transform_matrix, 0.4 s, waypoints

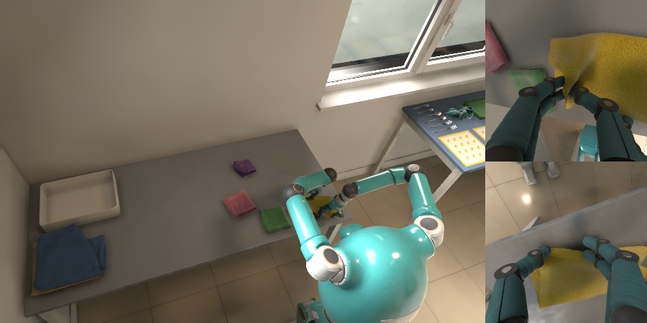R 382 -73 26, 5 23 -97, 23 94 23, 49, tips 0 -32 145, 12 33 147, -12 33 147. L 485 45 78, 10 40 -91, -22 -88 -42, 0, tips 0 10 146, 12 -6 148, -12 -5 147. Base. Camera -354 760 1567, 60 -25 -76, -32 -95 7
right matrix: -0.972 0.230 0.053 0.382 0.236 0.945 0.227 -0.073 0.002 0.233 -0.972 0.026; gripper: 0.049; thumb: 0.000 -0.032 0.145; index: 0.012 0.033 0.147; middle: -0.012 0.033 0.147
left matrix: 0.970 -0.219 0.105 0.485 -0.243 -0.882 0.403 0.045 0.004 -0.417 -0.909 0.078; gripper: 0.000; thumb: 0.000 0.010 0.146; index: 0.012 -0.006 0.148; middle: -0.012 -0.005 0.147
base: 0.000 0.000 0.000

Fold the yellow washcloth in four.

right matrix: -0.972 0.230 0.053 0.380 0.236 0.945 0.228 -0.085 0.003 0.234 -0.972 0.025; gripper: 0.052; thumb: 0.000 -0.035 0.146; index: 0.012 0.034 0.147; middle: -0.012 0.034 0.147
left matrix: 0.970 -0.219 0.105 0.485 -0.242 -0.882 0.404 0.045 0.004 -0.417 -0.909 0.078; thumb: 0.000 -0.020 0.126; index: 0.012 0.021 0.133; middle: -0.012 0.019 0.133
